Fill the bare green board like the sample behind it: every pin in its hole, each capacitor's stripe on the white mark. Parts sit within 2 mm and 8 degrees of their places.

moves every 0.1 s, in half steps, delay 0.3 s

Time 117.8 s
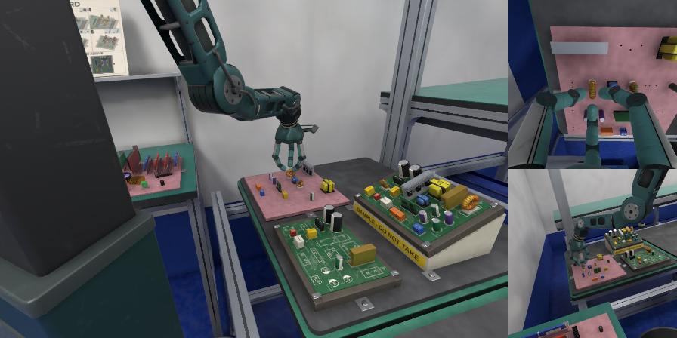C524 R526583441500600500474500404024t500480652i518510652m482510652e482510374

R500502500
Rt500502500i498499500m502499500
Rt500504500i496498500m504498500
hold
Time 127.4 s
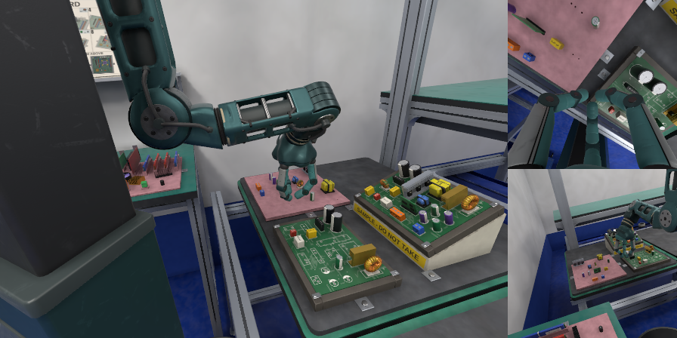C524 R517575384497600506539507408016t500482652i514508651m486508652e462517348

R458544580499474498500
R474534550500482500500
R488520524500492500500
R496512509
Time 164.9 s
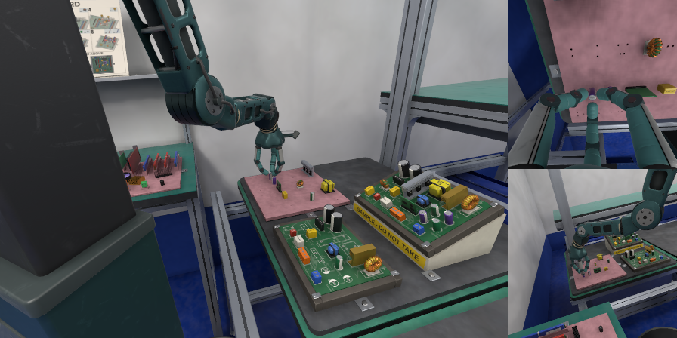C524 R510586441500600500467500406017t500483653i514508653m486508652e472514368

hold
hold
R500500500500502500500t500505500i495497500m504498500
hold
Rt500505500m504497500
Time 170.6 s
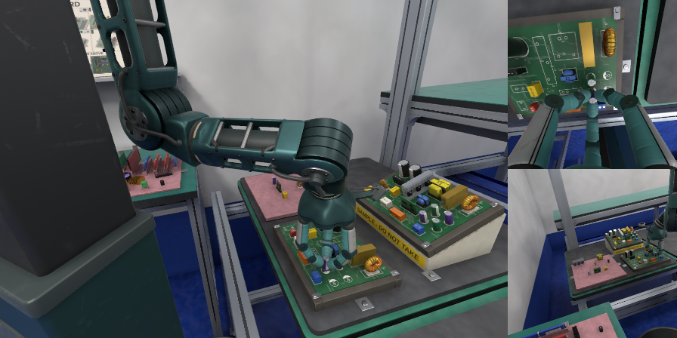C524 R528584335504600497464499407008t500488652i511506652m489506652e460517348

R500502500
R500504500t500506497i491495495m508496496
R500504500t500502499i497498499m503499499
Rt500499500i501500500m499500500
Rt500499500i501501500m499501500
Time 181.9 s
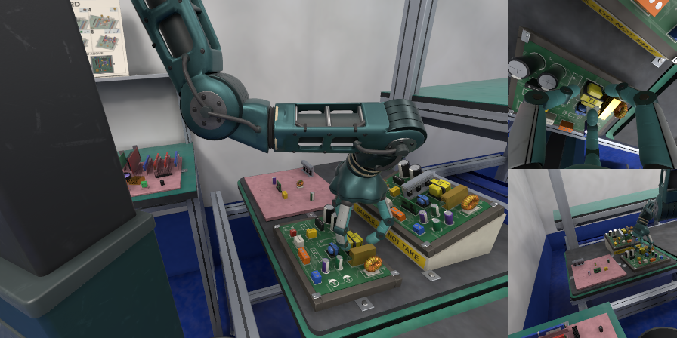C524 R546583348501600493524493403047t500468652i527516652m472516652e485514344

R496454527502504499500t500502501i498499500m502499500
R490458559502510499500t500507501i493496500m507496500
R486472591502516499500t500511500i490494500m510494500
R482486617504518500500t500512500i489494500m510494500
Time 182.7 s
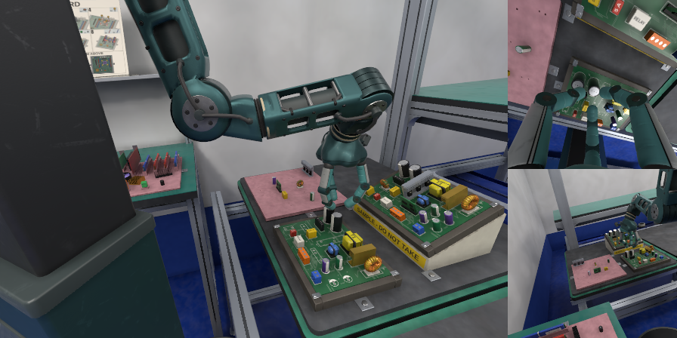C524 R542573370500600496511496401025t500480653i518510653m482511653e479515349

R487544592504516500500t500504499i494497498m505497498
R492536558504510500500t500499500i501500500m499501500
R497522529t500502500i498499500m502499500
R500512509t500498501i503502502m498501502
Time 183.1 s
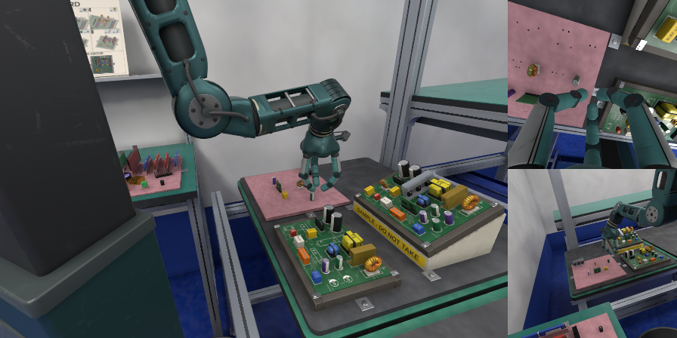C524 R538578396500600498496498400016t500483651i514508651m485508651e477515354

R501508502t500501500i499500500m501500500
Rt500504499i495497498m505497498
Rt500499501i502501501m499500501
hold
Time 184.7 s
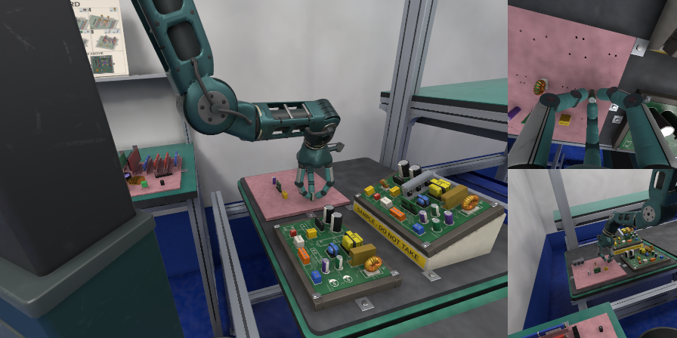C524 R538587402500600500493500400017t500483653i515508652m486508652e478515357

Rt500505500i496498500m504498500
Rt500505500i496497500m504497500
Rt500505500i495497500m505497500
Rt500501499i498499499m502499499
Rt500504497i495497496m506497496
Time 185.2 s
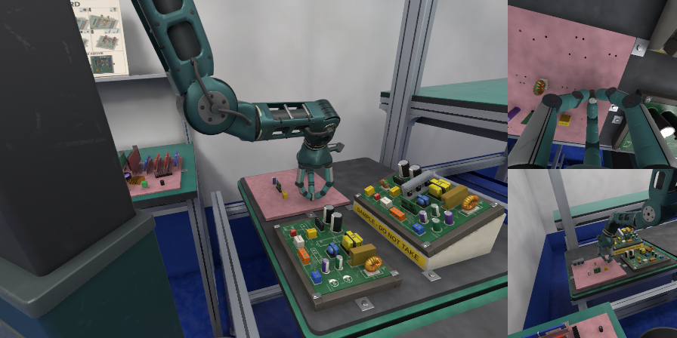C524 R538588402500600500493500400012t500486653i513507653m488507653e479515357

Rt500508496i491495494m510494494
Rt500509495i489494493m511494493
Ri490494495
R500496500t500508496
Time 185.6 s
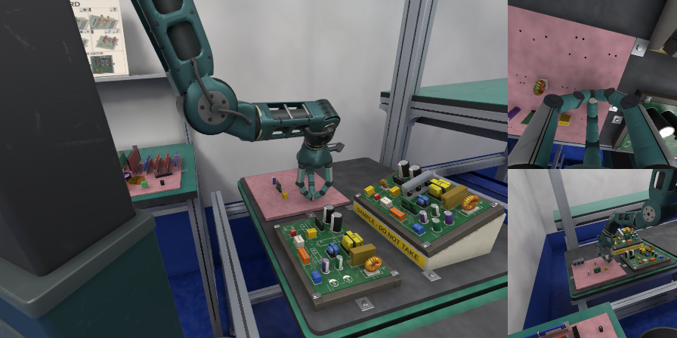C524 R538588402500600500493500400009t500488652i511507652m489506652e479515357

R500492500
R500488500
R500486500
R500490500
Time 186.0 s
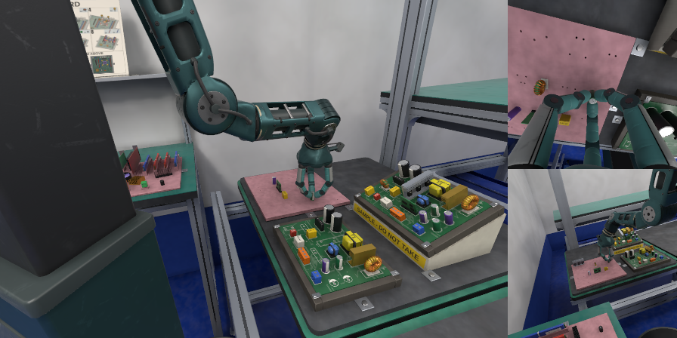C524 R538587402500600500493500400008t500488652i511506652m489506652e479515356

hold
hold
R500492496500496500500
R499482489500488500500
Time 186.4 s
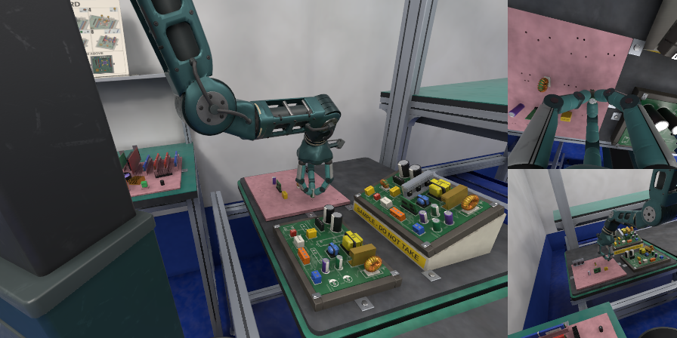C524 R538585402500600500493500400008t500488652i511506652m489506652e478515356

R495464473503468496500
R494448454503446489500
R491442435505424475500
R489444422506410459500
R487464417499404449500
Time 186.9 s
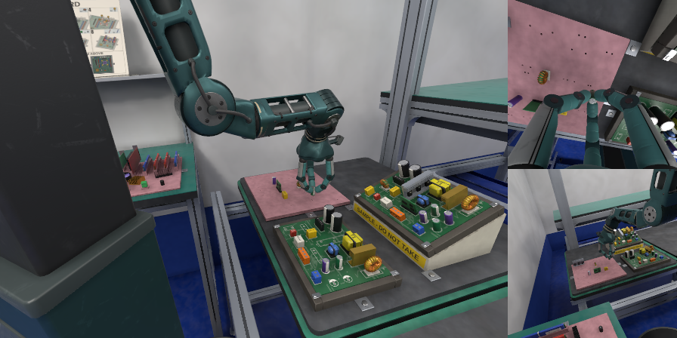C524 R537581400501600501505501400008t500488652i511506652m489506652e477515355

R486484420489406443500
R487496421475410448500
R488500421460410453500
R490502420448412464500
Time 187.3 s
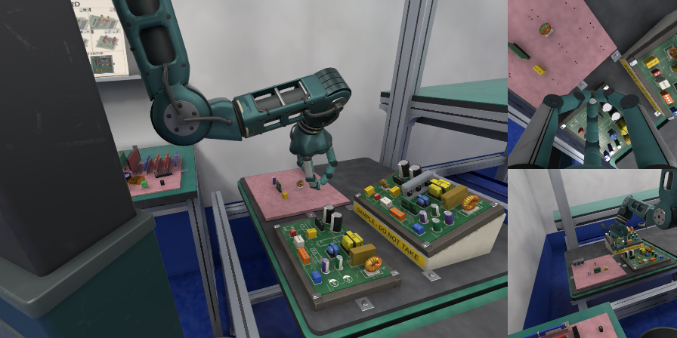C524 R536570384525596511561493421008t500488652i511506652m489506652e468517349

R491504417439416473500
R493502416434416485500
R492500419431416493500
R494500418432416503500
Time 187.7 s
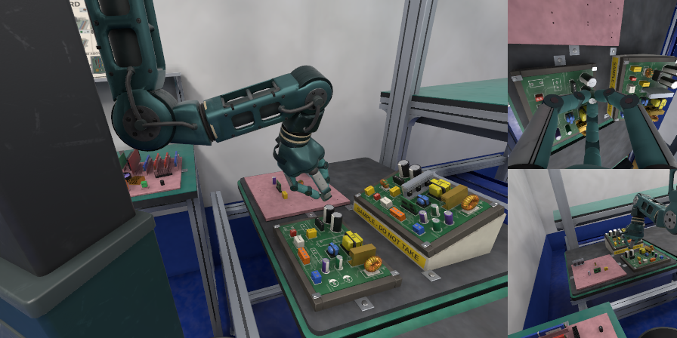C524 R534569368548586514587455480008t500488652i511506652m489506652e456517347

R495504420436416515500
R497512434452428525500
R500518448469442532500
R502522456479452533500
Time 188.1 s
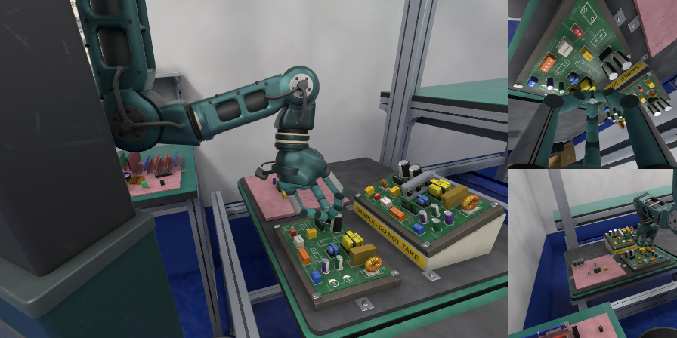C524 R532569350548587504573457554008t500488652i511506652m490506652e452517346

R501524459483452536500
R499534455489446539500
R499544451497444542500
R499538462500458531500
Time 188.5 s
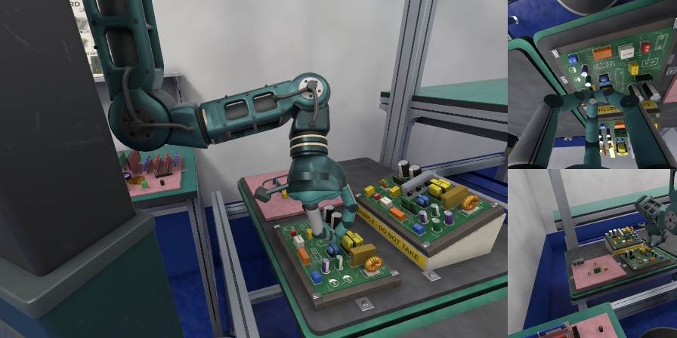C524 R531573338528596499544488589008t500488652i511506652m490506652e457517347

R499524480500476513500i490493494
R497512495499490503500i490493494
R497508499i490493494
Ri490493494m509493494
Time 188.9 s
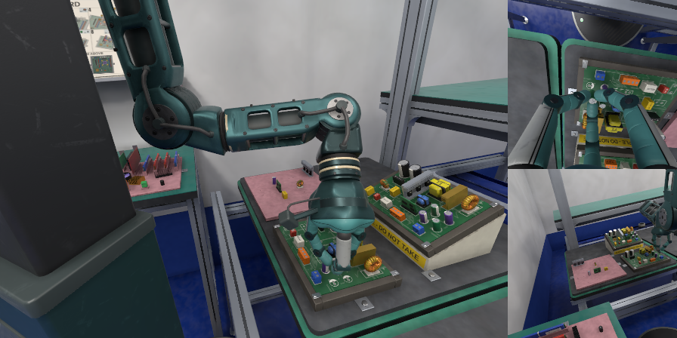C524 R530581328501600501510499599008t500488652i511506652m490506652e466517348

Ri490493494m509493494
Ri490493494m509493494
Ri490493494m509493495
Ri490493494m509493495
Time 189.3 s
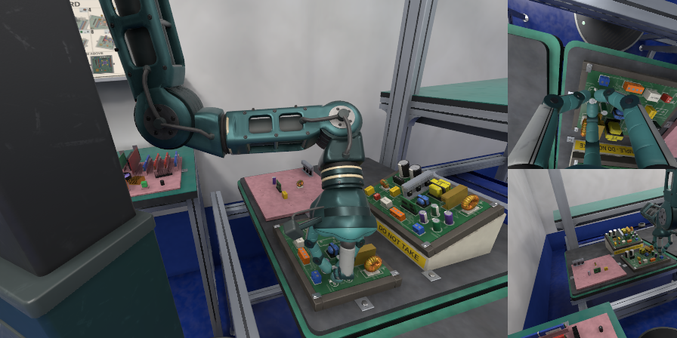C524 R530583328499600501506499600008t500488652i511506652m489506652e466517347

Ri491493494m509493495
Ri491493494m509493494
Ri491493494m509493494
Ri491493494m509493494
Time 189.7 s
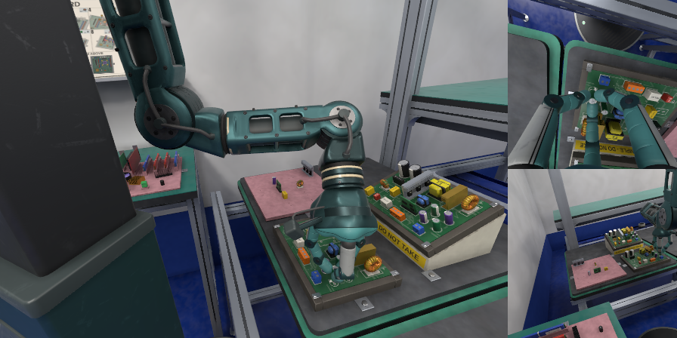C524 R530583328499600501506499600008t500488652i511506652m489506652e466517347

R501502502499498503500i491493495m509493495
R501504502498496505500i491493495m509493495
R503504501i491493495m509493495
R502504499i491493494m509493494
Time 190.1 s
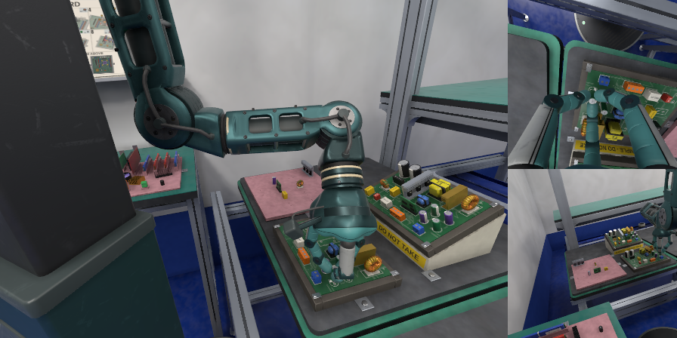C524 R530583328499600501506499600008t500488652i511506652m489506652e466517347

R500504500i491493494m509493494
R500504500i491493494m509493494
R500504500i491493495m509493495
Ri491493495m509493495
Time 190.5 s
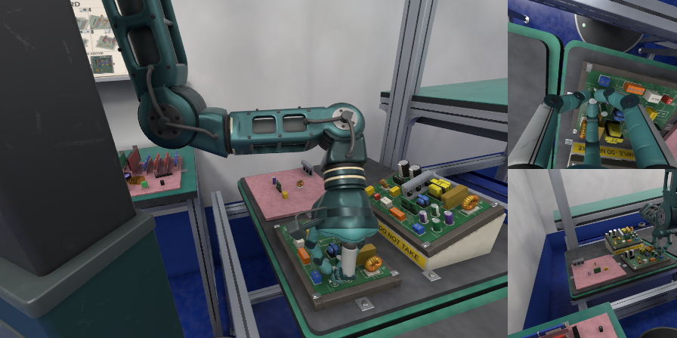C524 R530584328497600500504500600008t500488652i511506652m489506652e467517347

Ri491493495m509493495
Ri491493494m509492494
Ri491493494m509492494
R498502501i491493494m509492494
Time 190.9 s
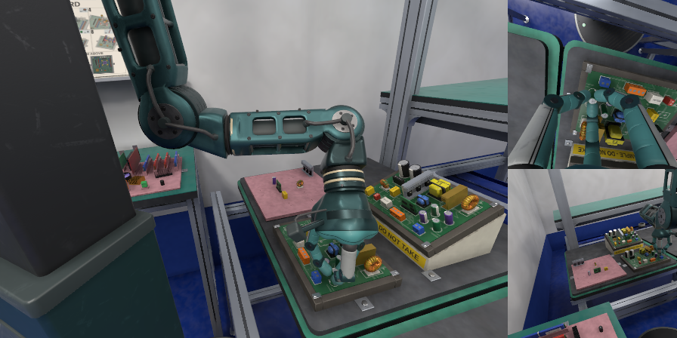C524 R530585328497600500504500600008t500488652i511506652m489506652e467517347

R498504501t500507497i493495496m507494496
R500504500t500502499i497498499m503498499
Rt500499500i501500500m499500500
Rt500499500
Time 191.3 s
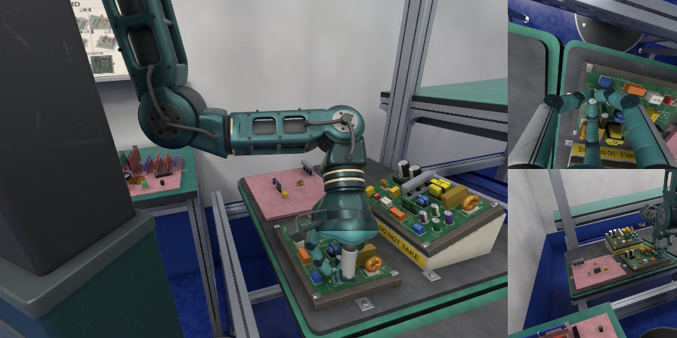C524 R530585328497600500504500600008t500488652i511506652m489506652e467517347

Rt500498500i501501500m498501500
Rt500498500i502501500
Rm498501500
Rt500498500
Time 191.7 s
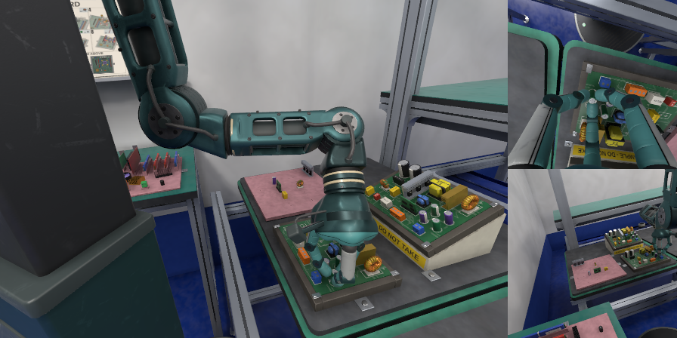C524 R530585328497600500504500600011t500487652i512507652m488507652e468517347

Ri501501500
Rm499501500
Rt500499500i501501500
hold
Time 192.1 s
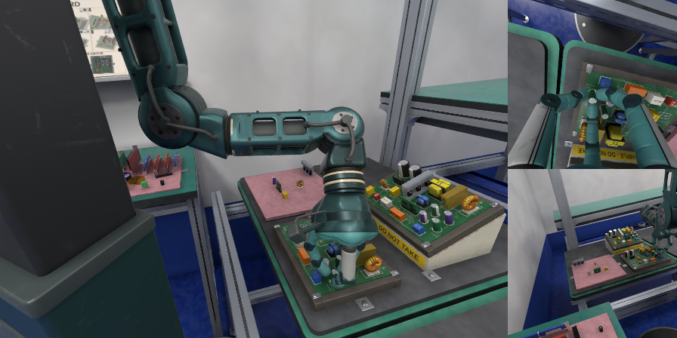C524 R530585328497600500504500600016t500484652i514508652m486508652e468517347

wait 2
R500496500
R500490500t500497500i503502500m497502500
R498472501
R498454505500498500500
R501434520500494500500
R505420540500488500500
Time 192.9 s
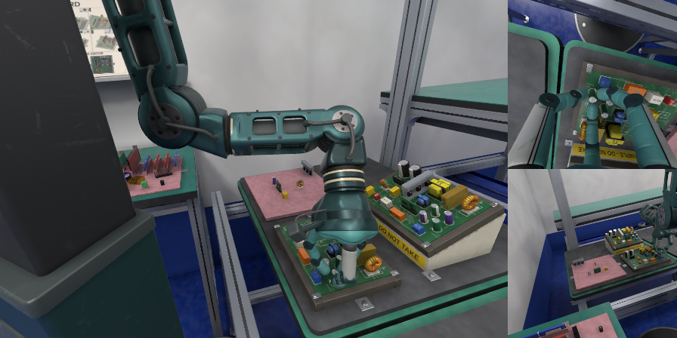C524 R530584328497600500504500600019t500482652i515509652m485509652e467517347

R505412571500478496500
R507412602501470493500
R510424623503464492500
R512440633503460492500
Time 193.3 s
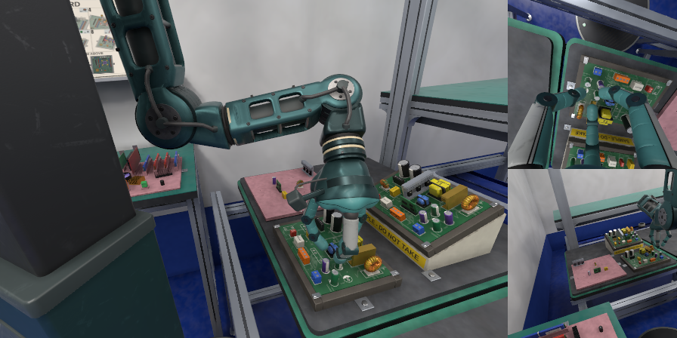C524 R531571332498600500500500600024t500480652i518510652m482510652e466517348

R512462638504458494500
R514480637503458496500
R514492637503460501500
R512498638502460504500
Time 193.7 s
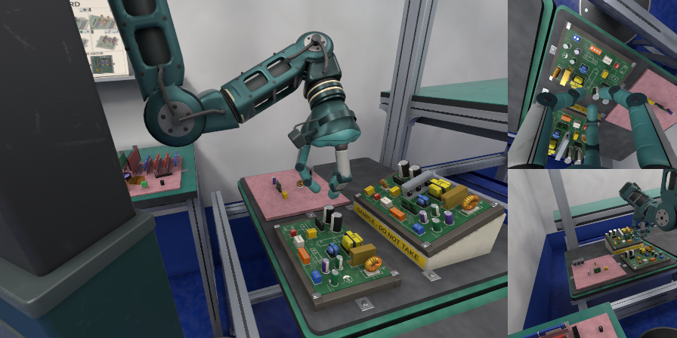C524 R533555356504600500475501597024t500480652i518510652m482510652e467517350

R512502638500458504500
R513500639498458505500
R515500638498460505500
R515500638498460505500
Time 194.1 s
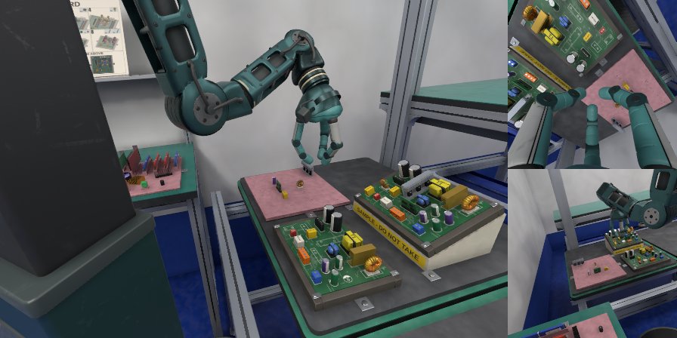C524 R535552385504600502448501585024t500480652i518510652m482510652e475515360

R512500638499458503500
R511500636501458502500
R513500635502460499500
R513500630504462498500
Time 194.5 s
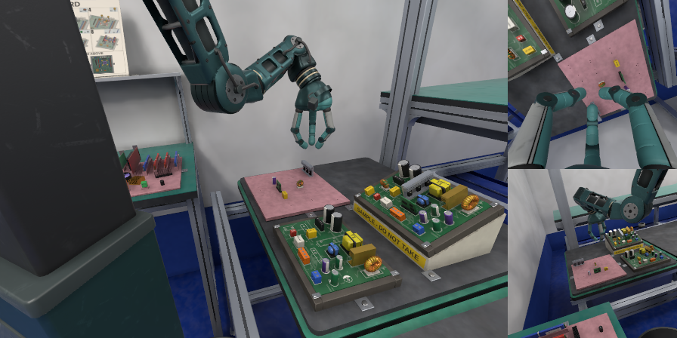C524 R538552414500600500425500566024t500480652i518510652m482510652e484509376

R511500613504466498500
R508500590502472499500
R507498557502484499500
R503498528502492499500
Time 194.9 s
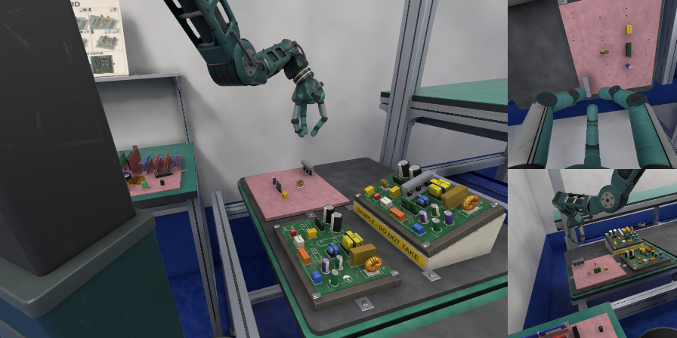C524 R541552443500600499409500541024t500480652i518510652m482510652e490497394

R500500509
hold
hold
hold
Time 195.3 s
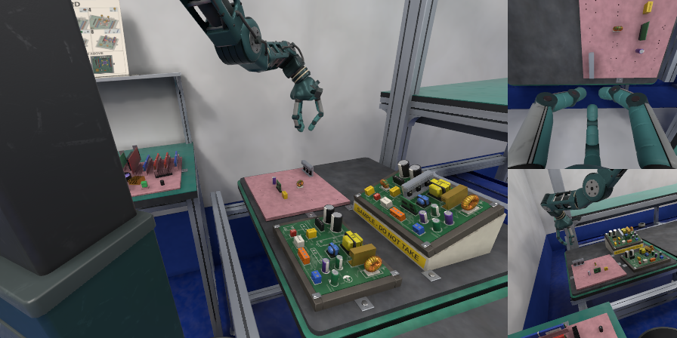C524 R542552456500600499404500528024t500480652i518510652m482510652e492487404

R503508501e501510497
R502522499e501524497
R500536500e499538498
R500548500e500544500
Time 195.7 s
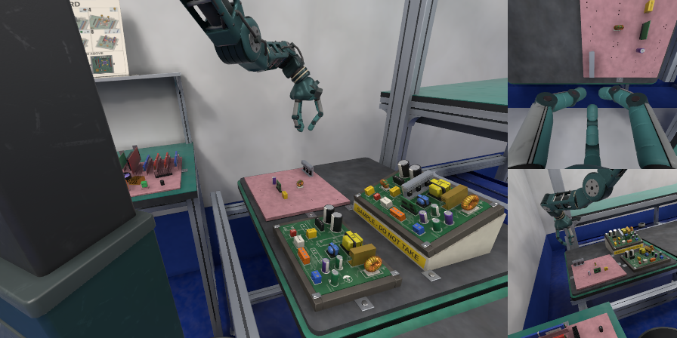C524 R542552456500600500404500527024t500480652i518510652m482510652e492487404

R500558500e500546500
R500554500e500544500
R501548502e500544500
R501542502e500544500
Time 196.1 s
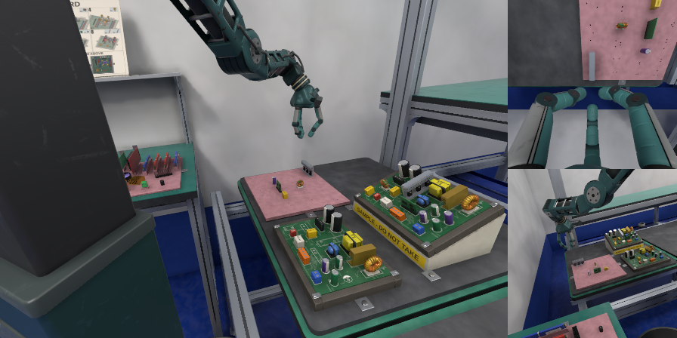C524 R542559456500600500404500527024t500480652i518510652m482510652e492494404

R500544500e499546498
R500546500e499546498
R500542500e499546498
R500532500e498548496
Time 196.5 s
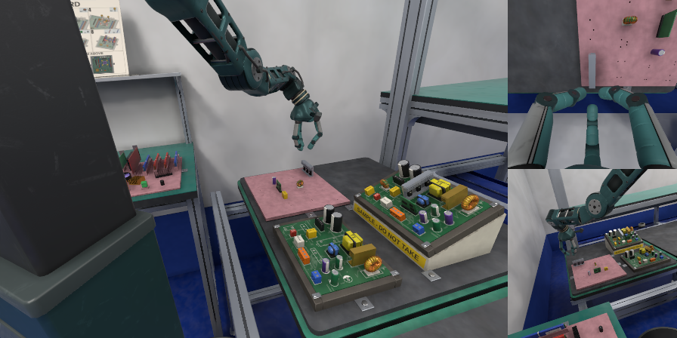C524 R542570456500600500404500527024t500480652i518510652m482510652e493504405

R500520500e498534496
Re499512498
hold
hold
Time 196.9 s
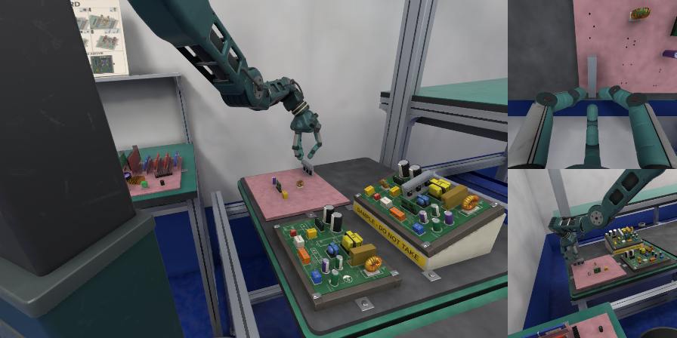C524 R542579456500600500404500527024t500480652i518510652m482510652e492514404

hold
R498506501
R499510503
R501516502
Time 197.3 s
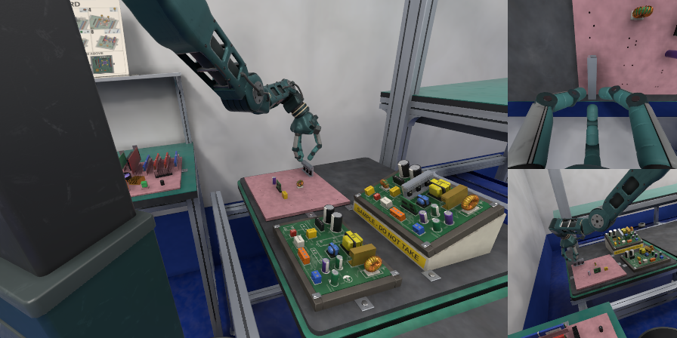C524 R542580456500600500404500527024t500480652i518510652m482510652e492515404

R501518502
R500514500
R500508500
hold
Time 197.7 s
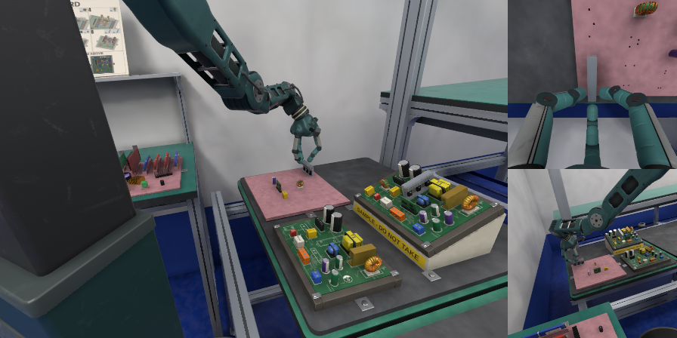C524 R542583457500600499404500527024t500480652i518510652m482510652e493515405

R500502500
Rt500503500i498499500m502499500
Rt500505500i496498500m504498500
Rt500505500
Rt500505500i496498500m504497500
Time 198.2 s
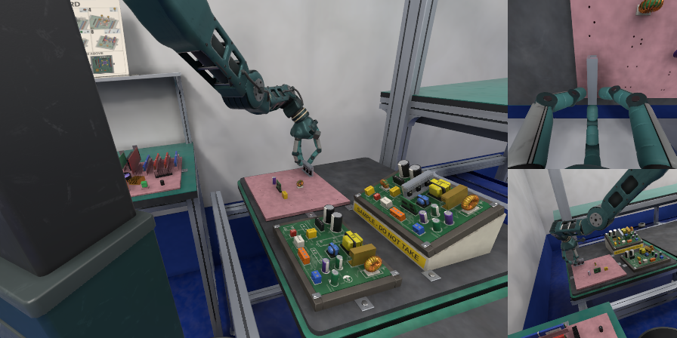C524 R542584457500600500404500527024t500480652i518510652m482510652e493514405

Rt500501500i498499500m504497500
Rt500499500i500500499m505497500
Rt500504498i496497498m504498498
Rt500508497i491495496m506496496
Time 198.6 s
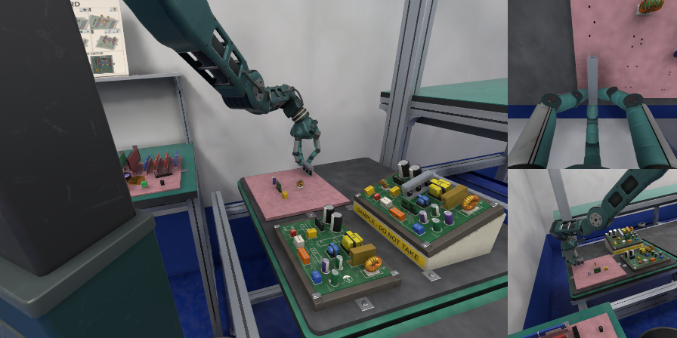C524 R542584457500600500404500527016t500485653i515509653m486508653e493514405

Rt500508497
R500496500
R500492500
R500488500i492495496
R499486498t500507497i492495496m506497497
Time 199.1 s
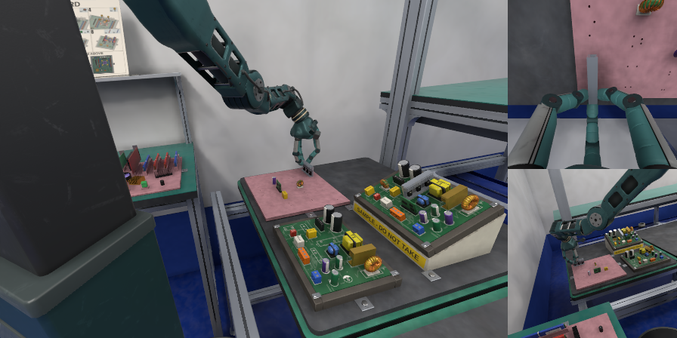C524 R542584457500600500404500527013t500486652i514508652m488507652e493514405

R500488500i492494496
Ri492494495m506496496
Ri491494495
R500500500i491494495
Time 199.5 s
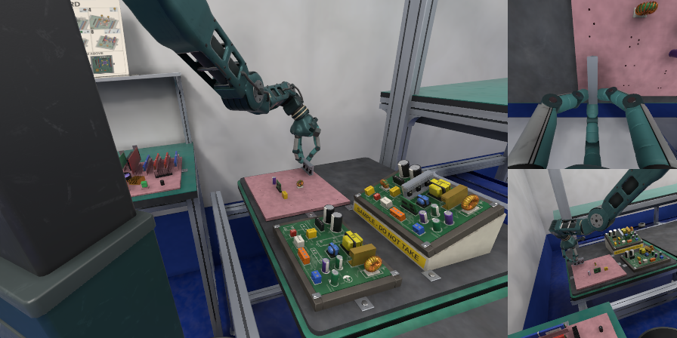C524 R542582457500600500404500527013t500486653i514508652m488507652e493515405

R500498500t500508496i491494495
R500488500i491493495
R500474500i491493495
R500458500i491493495m507496497
